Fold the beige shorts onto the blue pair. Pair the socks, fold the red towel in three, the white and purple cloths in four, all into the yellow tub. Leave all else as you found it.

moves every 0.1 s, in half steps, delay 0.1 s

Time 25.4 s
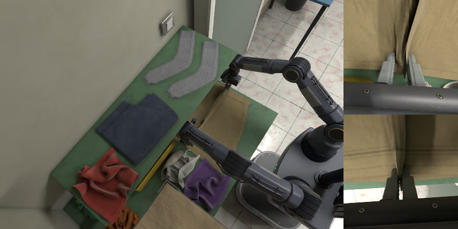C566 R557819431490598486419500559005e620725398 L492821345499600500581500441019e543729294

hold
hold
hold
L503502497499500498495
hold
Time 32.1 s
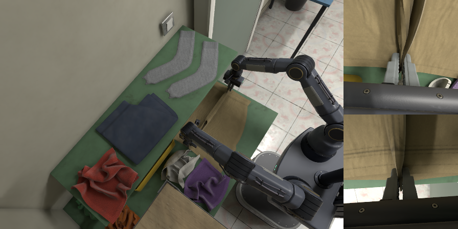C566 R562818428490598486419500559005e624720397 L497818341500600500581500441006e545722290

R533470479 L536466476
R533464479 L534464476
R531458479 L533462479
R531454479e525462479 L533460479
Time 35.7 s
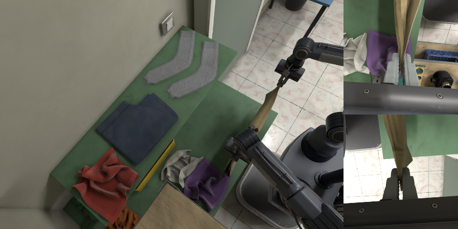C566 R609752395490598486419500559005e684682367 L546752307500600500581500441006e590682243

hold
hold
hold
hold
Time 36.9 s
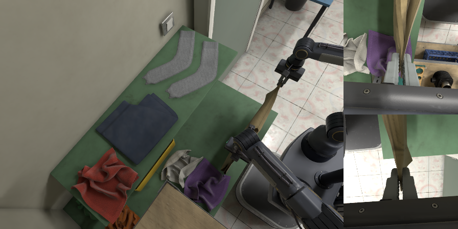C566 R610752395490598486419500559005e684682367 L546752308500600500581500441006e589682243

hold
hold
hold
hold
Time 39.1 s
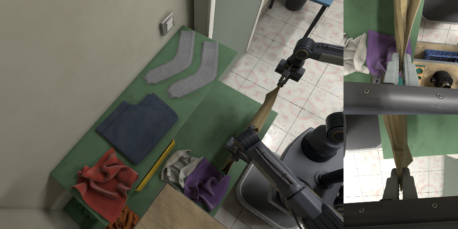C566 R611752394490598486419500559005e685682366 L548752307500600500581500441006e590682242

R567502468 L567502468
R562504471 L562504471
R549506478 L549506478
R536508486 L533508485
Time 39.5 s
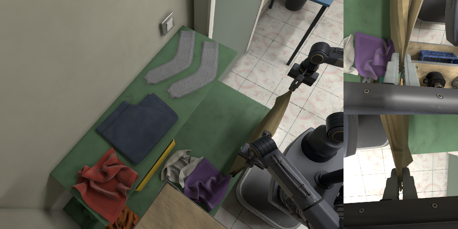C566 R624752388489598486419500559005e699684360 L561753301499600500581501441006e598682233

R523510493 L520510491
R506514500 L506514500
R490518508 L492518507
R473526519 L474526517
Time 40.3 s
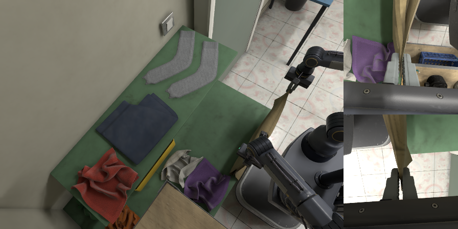C566 R622762392490598485419501559005e693682363 L558762304500600500581500441006e594682238

R468534523 L466534524
R470534523 L469534521
R470534523 L471534520
R470536523 L470536523
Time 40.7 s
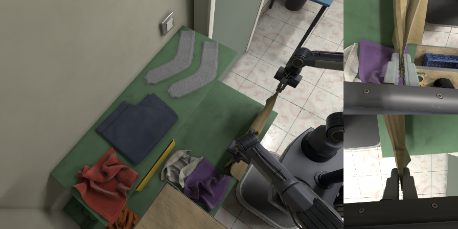C566 R614770397490598485419501559005e681682368 L551770310500600500581500441006e586682247

R470534523 L470536523
R470536523 L470536523
R470536523 L469536521
R471536522 L469536521e471512541
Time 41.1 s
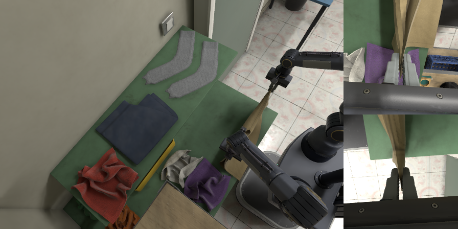C566 R607779402490598486419501559005e670683374 L544779315500600500581500441006e578684255

R471536520 L469536521
R470536523 L471536522
R470536523e450518521 L470538523
R469536521 L469536521
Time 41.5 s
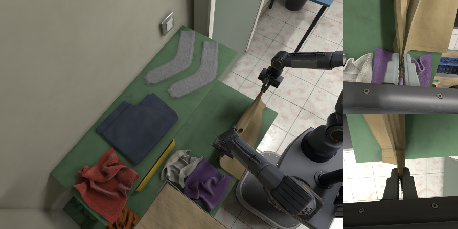C566 R600787408490598486419500559005e660687379 L537787320500600500581500441006e572687263

R469536521 L469536521
R470536523 L470536523
R470536523 L470536523
R470536523 L469536521
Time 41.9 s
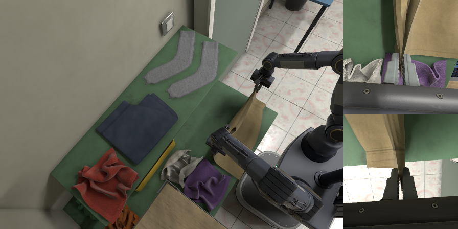C566 R593795412490598486419501559005e650691384 L530796326500600500581500441006e565693271

R471534522 L469534521
R471536522 L470536523
R470538523 L470536523
R469536521 L471536520
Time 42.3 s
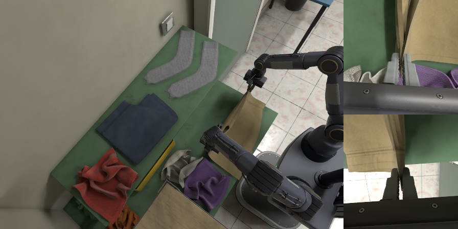C566 R586804418490598486419501559005e642698389 L522804331500600500581500441006e558699278

R469536521 L471536520
R470536523 L470536523
R471534522 L471534522
R478526516 L476528516
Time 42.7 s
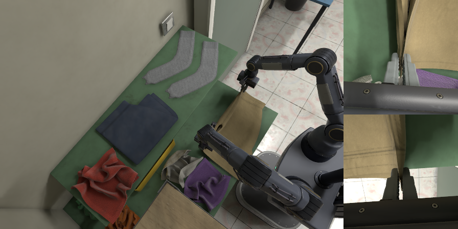C566 R579812423490598485419501559005e634706394 L516812336500600500581500441006e553707284

R485518511 L483520512
R491508505 L493508504
R498502501 L498500501
hold
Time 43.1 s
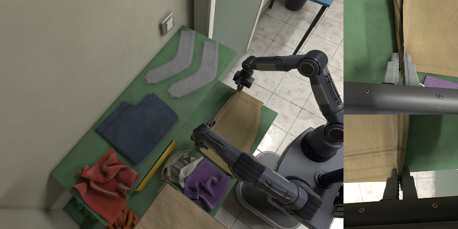C566 R575817425490598486419501559005e631711396 L512817338500600500581500441006e550712287

hold
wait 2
R498498501500500500510 L498498501500500500505
R495498504500500500515 L495498504500500500514
R492498507 L492498507
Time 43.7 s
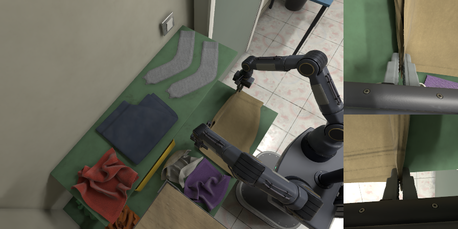C566 R574817426490598486419501559005e630712396 L511817339500600500581500441008e550712287

R490498508501500502526 L490498508500500500516
R490496508 L490496508
R491496505500500500519 L491496505500500500509
R493494504 L493494504
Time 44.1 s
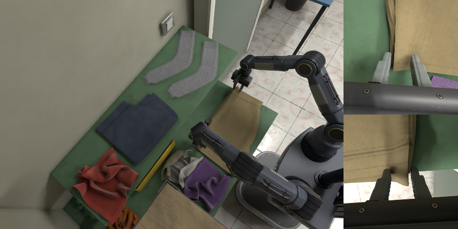C566 R572817428489598486419500559038e629713397 L509817341500600500581500441038e549714289

R493492504500500500507 L493494504501500502507
R495490504 L495490504
R496484501500500500506 L496484501500500500506
R498476501 L498476501
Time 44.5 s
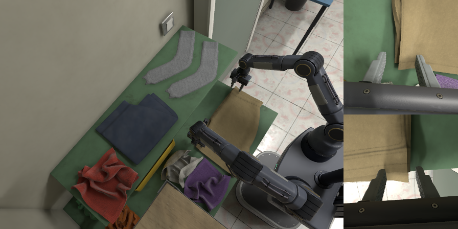C566 R570815429490598485419500559052e628714397 L507815342500600500581500441052e549715289

R498470501 L498470501
R498472501 L499472503
R500480500 L500480500
R500490500 L502490499
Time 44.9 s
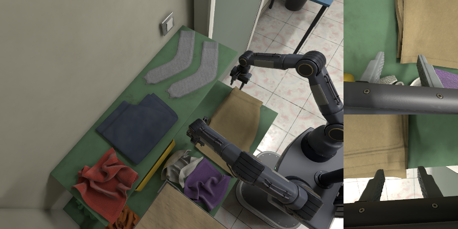C566 R570810429490598486419500559053e629712396 L506810342500600500581500441053e550713289

R502496499500500500503 L502494499500500500503
hold
hold
L501500497
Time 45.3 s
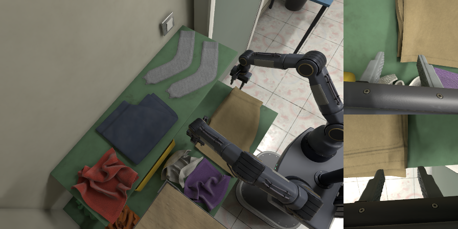C566 R570809429490598485419500559053e630712396 L506809342500600500581500441053e550712288

hold
hold
hold
R505496488501506502500 L508498504502492499500
R507496477501512502507 L514496510504484499507
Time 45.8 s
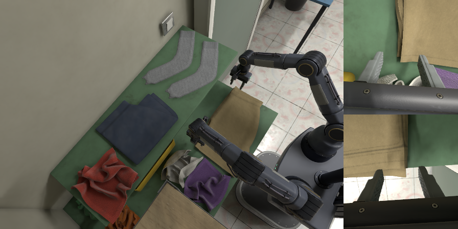C566 R570809429490598485419500559056e630712396 L506809342500600500581500441056e550712288

R511494463499520503500e505474477 L522494516506476498500
R514494453496526501512 L526496521505468496505
R513494449497528503500 L527496525507466496500
R513496449499530503510 L530496526508466498504
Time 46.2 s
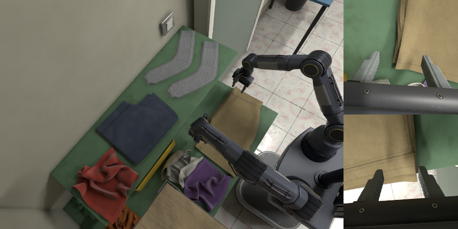C566 R572808422487598486428500570061e632706391 L510808346501600503590500456068e552711289

R512496448499530503500 L530494526508466498500
R512496446497530503504 L528494527508466498503
R511496450497530503500 L523498526506466500500
R510496448499530503500 L523498526506466500503
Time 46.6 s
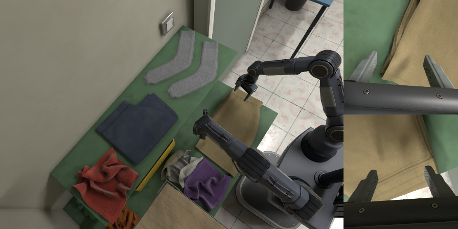C566 R574808411481598488446500584075e635699385 L516808352502600509598500481075e555709291

R510498446499530503500 L526498527506468500500
R508498447499530503504 L523498526506468500500
R508498447497532503500 L524498530508468499500
R506498448499532504500 L523498526506468500500
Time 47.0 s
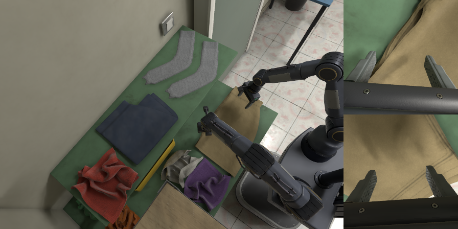C566 R576808400477597492466500594079e637694378 L521808358499599514600500506078e559707295

R505498446499532504500 L524496528507468502500
R505498446499530503500 L520498529507470502503
R507500445499532503500 L520500529505470503500
R505502446501532504500 L519500527505470503500
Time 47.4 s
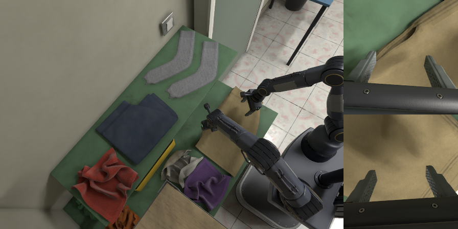C566 R577808388473596497490500600079e638689370 L526808364494598518595500530078e563705299

R503502446501532504500 L521502531505470503500
R503504444501532504500 L520506529505468503500
R501508445499532504500 L518508530505470503500
R500510443499534503500 L518508530505472503500
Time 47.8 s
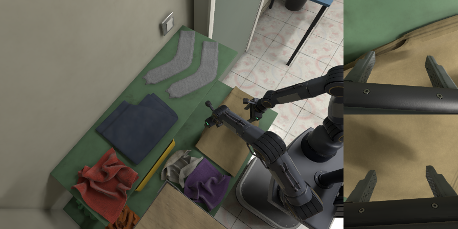C566 R578808377470595505515500599079e635687357 L530809371488597519586500551081e570705306

R500512441501534502500 L519512532505470503500
R500514441503534503500 L518512530504470505500
R500514441501534504500 L518514530504472505500
R500514443501534504500 L518514528503472503500
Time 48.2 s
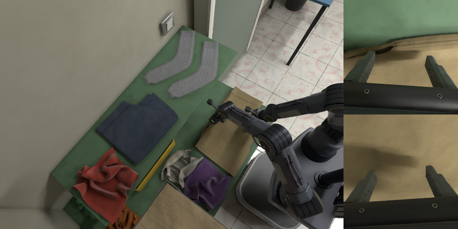C566 R578811365470595513539500592079e630688339 L533811378482596519572500569081e577707314

R500512454501528502500 L512510523503478503500
R500508466501518502500 L510506518503484503500
R500504481501510502500
R500500494 L503500501500498500500
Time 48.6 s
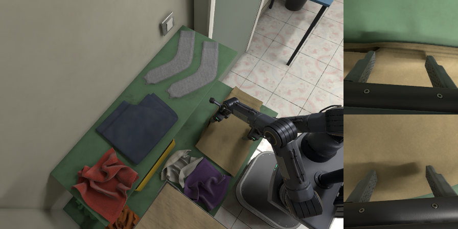C566 R578814355472594520557500582079e628692321 L536814383476596518559500580081e584710320

hold
L502500499
hold
hold
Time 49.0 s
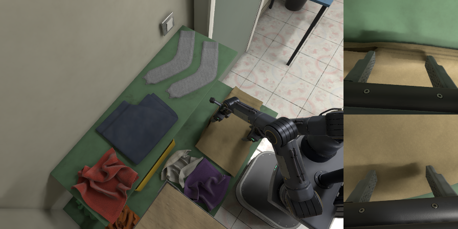C566 R577814354472594520559500581079e628692319 L536814384476596517559500581081e584711321

R498504501 L501502497
R497508503 L503508497
R495514504 L505514496
R495516504 L505516496
R497514503 L503514497500500500497
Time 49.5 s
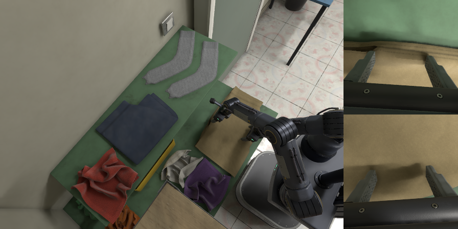C566 R576816355472594520559500581079e626693321 L537816383476596517559500581081e584711321

R498512501 L501514497500500500496
R502512499 L502512499500500500509
R502510499 L502510499
R502506499 L502506499
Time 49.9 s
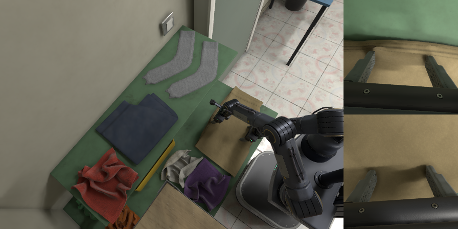C566 R576819355472594520559500581079e623695322 L537819383476596517559500581078e584713322

hold
hold
R500502500
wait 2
R502502499500500500492 L502502499500500500491
hold
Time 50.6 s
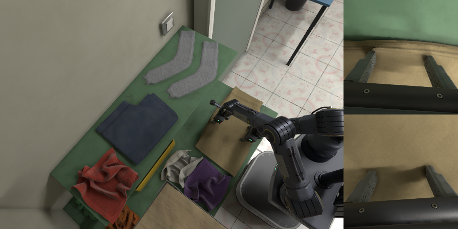C566 R576820355472594520559500581079e622695323 L537820383476596517559500581079e584713323

hold
L501502497
L501502497500500500503
hold
R502502499499500498493 L501502497500500500494
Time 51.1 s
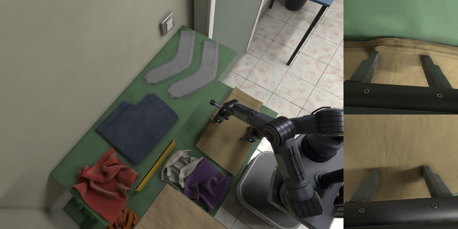C566 R576820355472594520559500581072e622695323 L537820383476595518559500581071e584713323

hold
R502502499500500500500 L501502497500500500490
L501502497500500500490
L501502497500500500490
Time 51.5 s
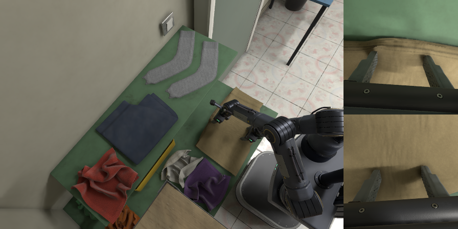C566 R576820355472594520559500581065e622695323 L537820383476595518559500581074e584713323

L502502499500500500503
R502502499500500500493 L502502499500500500495
hold
L501502497500500500495
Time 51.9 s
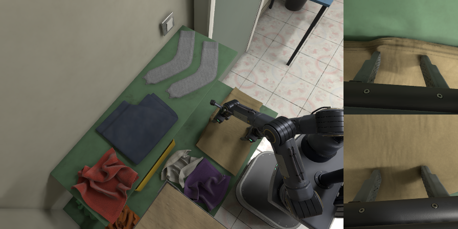C566 R576820355472594520559500581064e622695323 L537820383476595518559500581064e584713323

hold
hold
hold
R502502499500500500494 L502502499499500498492
hold
